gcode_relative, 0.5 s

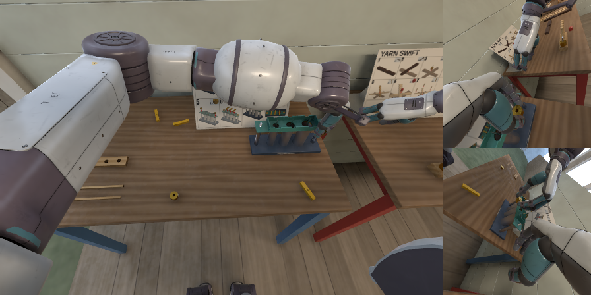R 557 -577 174, 46 -12 -88, 25 97 0, 44, tips 21 25 153, 33 90 155, 9 90 154. L 510 -362 190, -2 0 -100, -66 75 1, 21, tips 22 -37 153, 34 -78 155, 9 -78 154. Base. Head -3 55. Camera 105 -4 694, 57 -3 -82, -5 -100 0

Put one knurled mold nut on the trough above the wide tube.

T1 G91 G1 X0.0 Y0.0 Z0.0 A0.0 B0.0 C0.0 S44.9
T2 G91 G1 X65.7 Y-52.9 Z-7.0 A-0.1 B0.1 C15.1 S5.9
